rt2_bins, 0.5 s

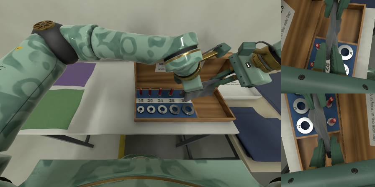R 402 -294 205, 25 34 -90, 96 6 29, 11. L 394 -212 203, 26 -60 -75, -96 -5 -29, 9. Base. Head 0 54. Camera 148 0 480, 58 0 -81, 0 -100 0

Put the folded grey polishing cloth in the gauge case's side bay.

0 143 73 119 129 116 122 235 144 73 118 129 114 122 238 128 128 128 128 128
